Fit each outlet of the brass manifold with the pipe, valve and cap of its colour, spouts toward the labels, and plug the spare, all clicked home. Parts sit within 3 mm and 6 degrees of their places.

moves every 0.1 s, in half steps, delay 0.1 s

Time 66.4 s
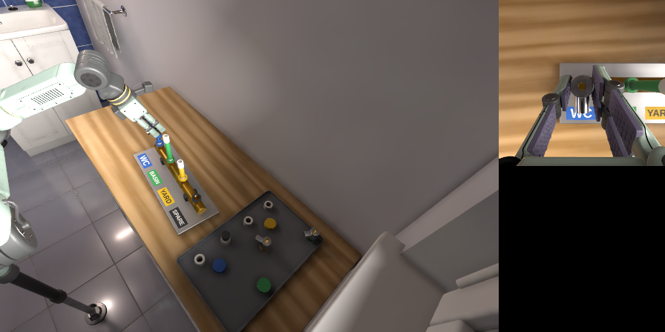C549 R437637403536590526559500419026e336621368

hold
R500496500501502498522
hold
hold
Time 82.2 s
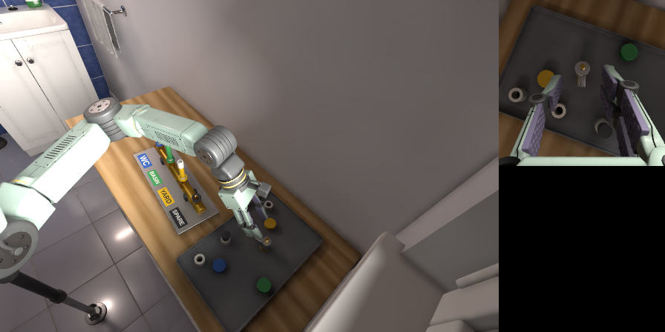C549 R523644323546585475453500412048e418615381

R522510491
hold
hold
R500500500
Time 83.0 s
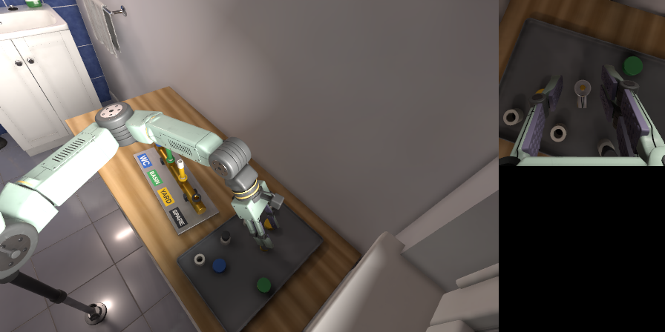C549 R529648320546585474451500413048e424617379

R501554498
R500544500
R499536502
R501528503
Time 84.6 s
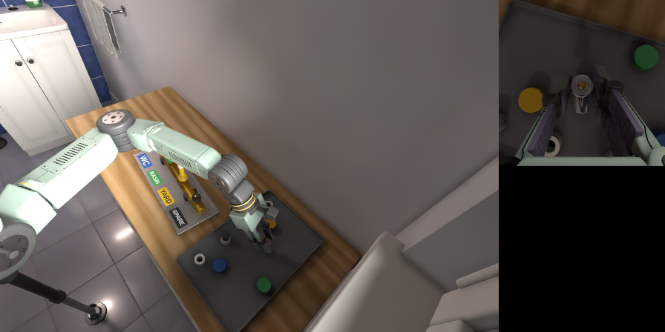C549 R529660319547585475451501413026e423623380

hold
hold
R502486501496500503500
R497460505
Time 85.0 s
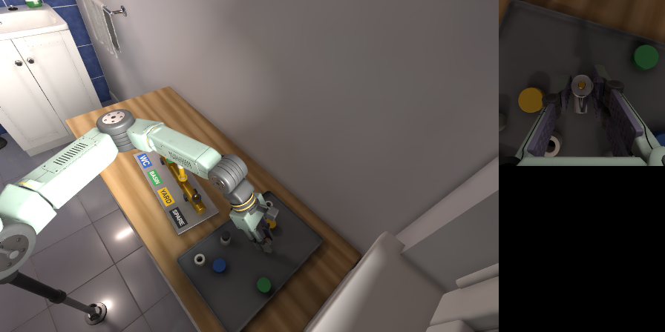C549 R529659319547585475451501413026e423623380

R478440518497490501500e481472506
R452434530499478502500e454466515
R432442538500468500500
R422460544500464500500
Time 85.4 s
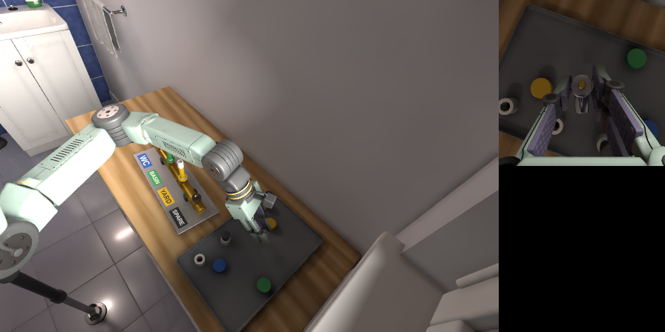C549 R524649322548585477458499409026e418618381

R421470546499464502500
R419470546499464502500
R419468545501464503500
R419468546501462503500
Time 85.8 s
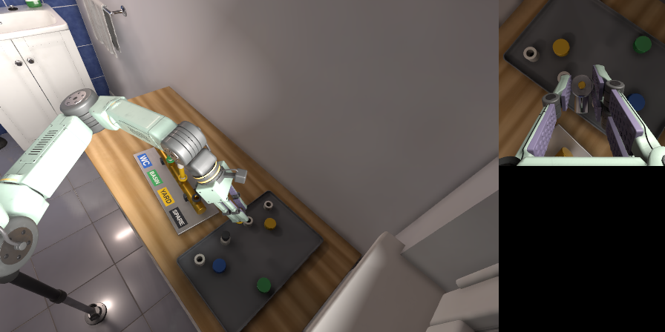C549 R507640332553584490483499401026e400611385

R420470547499464502500
R419470546500464500500
R419468546500464500500e421482487
R419468546499462502500e425484485
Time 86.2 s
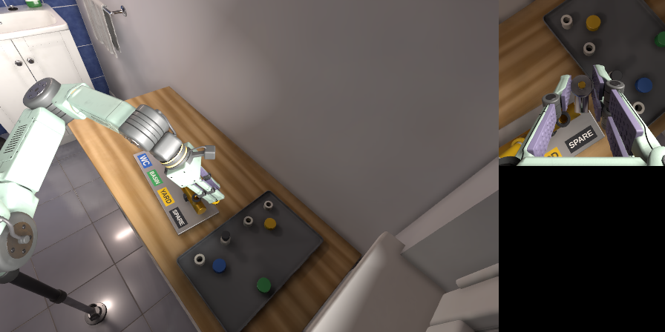C549 R491634341553585503508499400026e381605384

R419470546499462502500
R419468546501462503500
R418468548501462503500
R421470546499464502500
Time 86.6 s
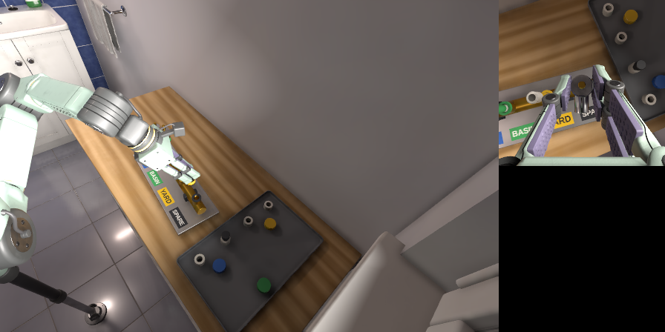C549 R471626352549585520538499408026e364601380

R435476537500470500500
R453482528502478501500
R475490514
R493496505499496502500
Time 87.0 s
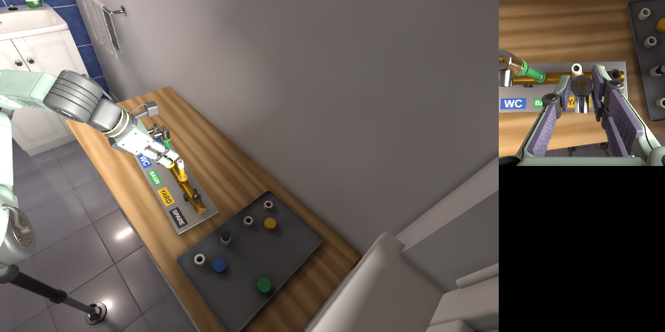C549 R457621360544585530558499418026e351599374

hold
R500500500500500500500
R504500502
R517502511
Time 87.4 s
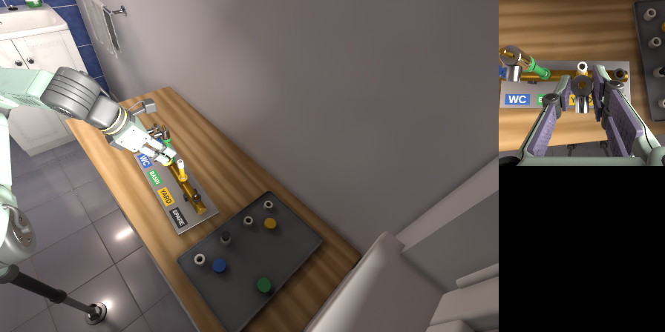C549 R456620361542585531559500419026e351599374

R530502520
R533504523503500499500
R530504521
R519508512
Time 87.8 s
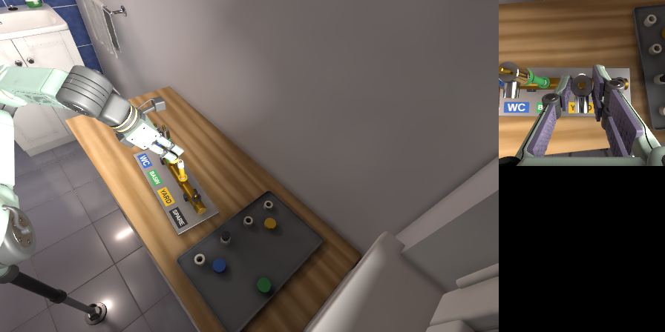C549 R460621364542585531559500419026e355598375

R511512505
R504518502
R500520500
R498522499
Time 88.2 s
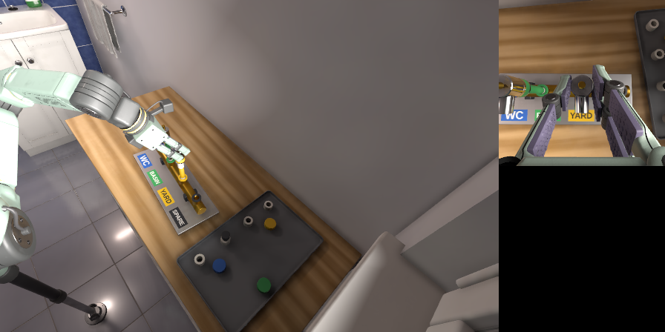C549 R464624366543585532559500419026e356598376

R498526499
R500528500498502499500
R500530500497502501500
R500528500
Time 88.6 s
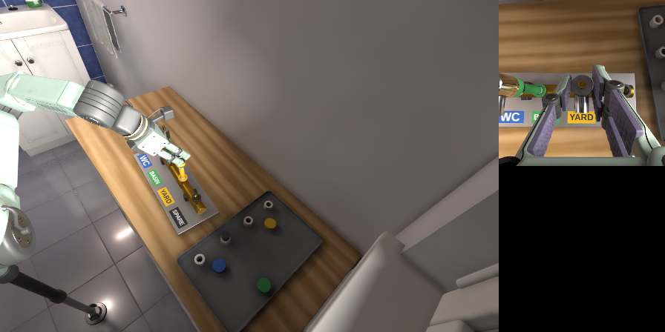C549 R464628366544584532559500419026e355601376

R501528498498500504500
R501526498
hold
hold
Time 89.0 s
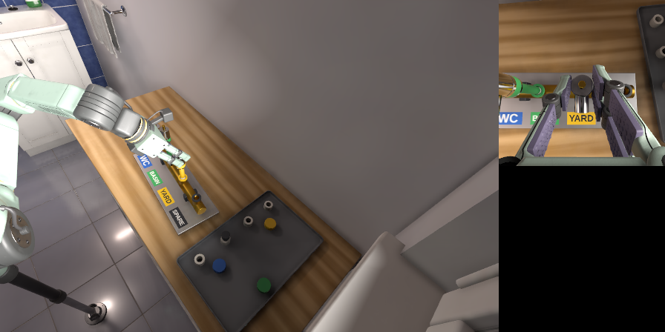C549 R464629366545584532559500419026e355602376

R500518500
R500510500
R502504501498500504500
R501498498
R501496498
